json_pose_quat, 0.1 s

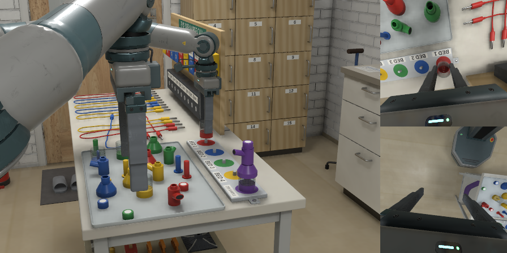R 445 -348 251, 0 0 -100, 0 100 0, 128. L 747 346 64, 0 0 -100, 0 100 0, 40. Base. Camera 379 -1045 540, 21 93 -31, 97 -23 -1
{"right": {"position": [0.445, -0.348, 0.251], "rotation": [0.001, 0.000, -1.000, 0.000], "gripper": 0.128}, "left": {"position": [0.747, 0.346, 0.064], "rotation": [0.000, 0.001, -1.000, 0.002], "gripper": 0.040}, "base": [0.000, 0.000, 0.000]}

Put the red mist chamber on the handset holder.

{"left": {"gripper": 0.030}}
